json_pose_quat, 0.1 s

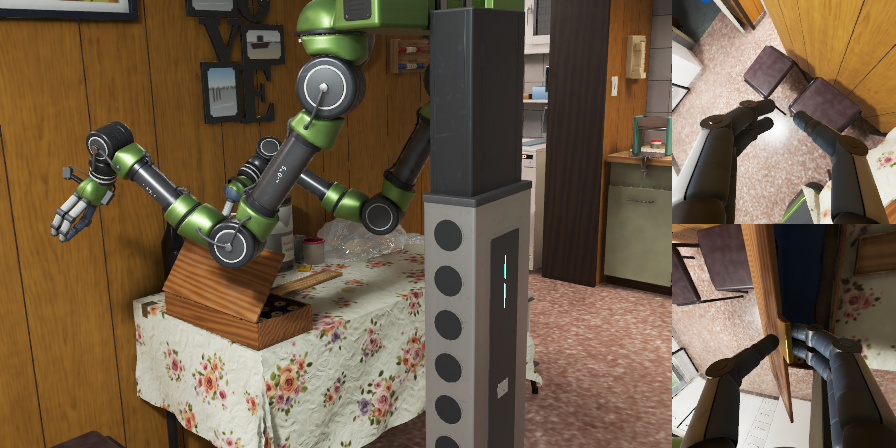R 534 102 235, 2 26 -97, -7 -96 -26, 11, tips 0 -14 145, 12 14 147, -12 14 147. L 616 520 314, 28 56 -78, 55 -76 -34, 20, tips 0 19 145, 12 -18 146, -12 -19 147. Base. Camera -790 1243 647, 64 -74 -22, -76 -65 -3
{"right": {"position": [0.534, 0.102, 0.235], "rotation": [0.132, -0.991, 0.036, -0.006], "gripper": 0.011, "thumb": [0.000, -0.014, 0.145], "index": [0.012, 0.014, 0.147], "middle": [-0.012, 0.014, 0.147]}, "left": {"position": [0.616, 0.520, 0.314], "rotation": [0.248, -0.911, -0.243, -0.221], "gripper": 0.020, "thumb": [0.000, 0.019, 0.145], "index": [0.012, -0.018, 0.146], "middle": [-0.012, -0.019, 0.147]}, "base": [0.000, 0.000, 0.000]}

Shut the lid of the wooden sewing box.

{"right": {"position": [0.532, 0.080, 0.217], "rotation": [0.193, -0.981, 0.036, -0.008], "thumb": [0.000, -0.015, 0.145], "index": [0.012, 0.013, 0.147]}, "left": {"index": [0.012, -0.018, 0.147]}}
